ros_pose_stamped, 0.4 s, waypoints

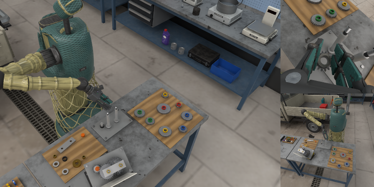R 615 -53 146, 53 48 -70, 67 -74 0, 30. Base. Camera 1598 -658 1455, -51 47 -72, 64 77 5
pose: {position: {x: 0.6149, y: -0.0533, z: 0.1457}, orientation: {x: -0.862, y: -0.330, z: -0.358, w: 0.140}}
gripper: {position: 0.0300}
base: {forward: 0.0000, left: 0.0000, turn_left: 0.000}

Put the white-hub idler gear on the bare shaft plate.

pose: {position: {x: 0.6497, y: -0.1364, z: 0.1319}, orientation: {x: -0.859, y: -0.339, z: -0.357, w: 0.143}}
gripper: {position: 0.0202}
